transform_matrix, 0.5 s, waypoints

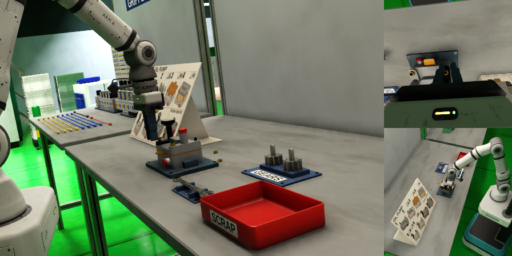R 441 232 90, -1 0 -100, -25 97 0, 17. Camera 355 -971 301, 16 97 -17, 97 -18 -13
matrix: -0.967 -0.255 -0.007 0.441 -0.255 0.967 -0.003 0.232 0.007 -0.001 -1.000 0.090; gripper: 0.017

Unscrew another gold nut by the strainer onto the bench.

matrix: -0.967 -0.254 0.004 0.459 -0.254 0.967 -0.001 0.229 -0.003 -0.001 -1.000 0.091; gripper: 0.000
